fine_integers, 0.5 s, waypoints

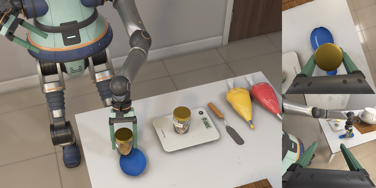R 306 -122 312, 34 76 -55, 92 -40 2, 80. L 663 86 58, 37 -9 -92, -22 -98 1, 65. Camera 1558 -74 1182, -70 18 -69, 28 96 -4
30588,-12207,31198,-19960,-13269,-10868,8000,66312,8566,5819,30119,-3268,5949,6543

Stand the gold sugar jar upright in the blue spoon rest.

30567,-12210,31201,-19958,-13270,-10868,8000,66303,8599,5402,30111,-3256,5968,8000
